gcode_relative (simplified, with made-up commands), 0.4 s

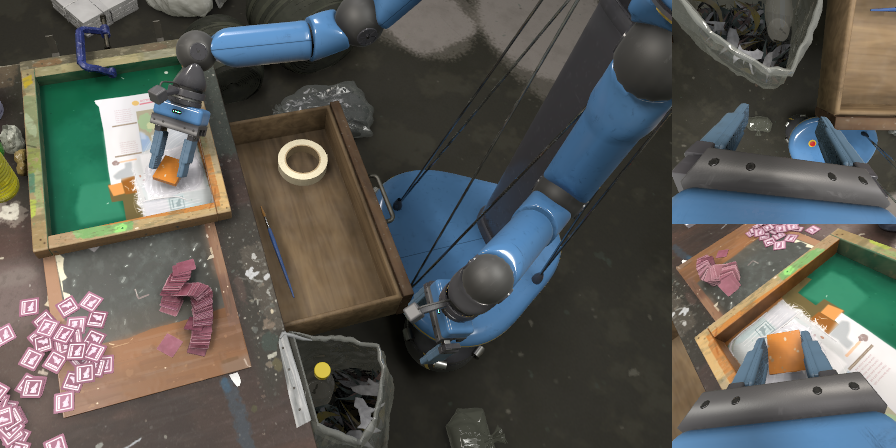R 745 -75 160, 43 63 -65, 82 -57 0, 47. L 368 352 111, 23 -5 -97, -15 -99 2, 94. Camera 708 645 1129, -21 -46 -86, -95 29 8

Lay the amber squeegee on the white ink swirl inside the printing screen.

T1 G91 G1 X3.8 Y-3.0 Z-16.3 A0.0 B0.0 C0.0 S35.0
